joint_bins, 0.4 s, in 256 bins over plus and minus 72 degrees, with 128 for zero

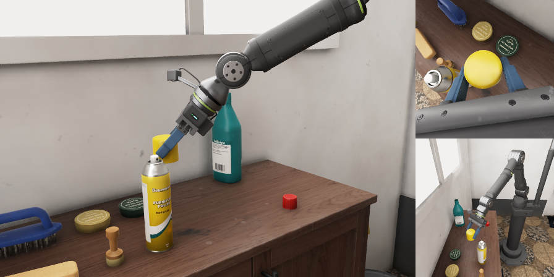R joints -52 40 78 0 20 0, 473 578 984, 42 53 -74, 79 -61 0, 56. Camera -248 969 1205, 79 -56 -24, -58 -82 -3

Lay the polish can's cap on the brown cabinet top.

132 143 133 129 109 128 115
